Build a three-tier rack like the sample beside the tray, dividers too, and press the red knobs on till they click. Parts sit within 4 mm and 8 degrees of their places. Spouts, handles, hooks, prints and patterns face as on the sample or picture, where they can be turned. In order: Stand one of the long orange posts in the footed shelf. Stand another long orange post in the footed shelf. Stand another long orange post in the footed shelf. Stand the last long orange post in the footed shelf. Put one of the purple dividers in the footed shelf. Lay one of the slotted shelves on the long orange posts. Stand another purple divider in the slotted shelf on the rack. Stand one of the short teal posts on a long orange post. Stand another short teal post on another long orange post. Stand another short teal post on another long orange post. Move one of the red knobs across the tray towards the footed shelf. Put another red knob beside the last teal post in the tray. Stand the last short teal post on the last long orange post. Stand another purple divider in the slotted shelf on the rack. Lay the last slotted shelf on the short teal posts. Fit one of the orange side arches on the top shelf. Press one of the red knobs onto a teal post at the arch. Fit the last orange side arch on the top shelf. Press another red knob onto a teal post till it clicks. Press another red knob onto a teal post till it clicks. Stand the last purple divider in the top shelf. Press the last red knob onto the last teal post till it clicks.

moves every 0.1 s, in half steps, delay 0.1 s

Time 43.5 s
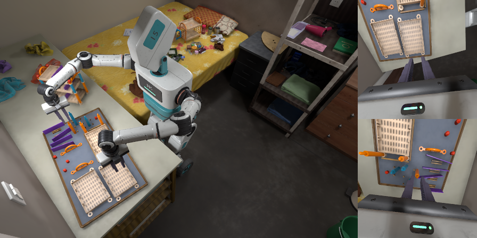C553 R331765441500600500419500441022e362699510 L435741354500600500579500562027e508671373

R502542499
R502544499
R500532500
R500516500
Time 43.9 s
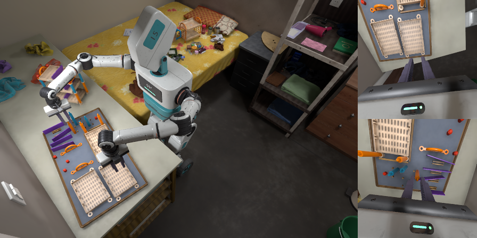C553 R331771441500600500419500441022e362702510 L435741354500600500579500562027e508671373

hold
R500500500
hold
R500500500500500500478
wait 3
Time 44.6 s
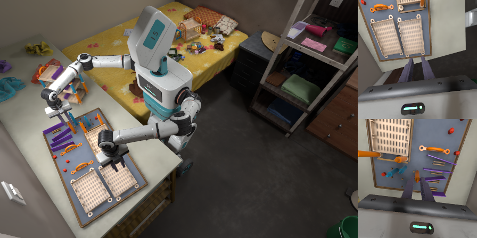C553 R331773441500600500419500441022e362703510 L435741354500600500579500562027e508671373

hold
hold
R500496500
R500480500
R505462496
